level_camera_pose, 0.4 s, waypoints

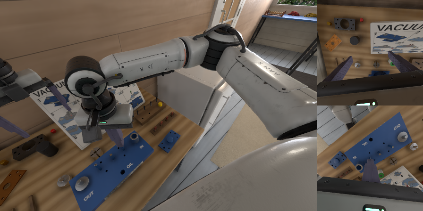R -134 374 185, 0 100 0, -100 0 -5, 0. L -399 331 251, 0 100 0, 55 0 84, 128. Base. Camera 1310, 0 72 70, 100 0 0
R467594296500600500400500495000 L400583313500600500555500584128 B500500500

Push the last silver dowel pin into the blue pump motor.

R467598296500600500400500495000
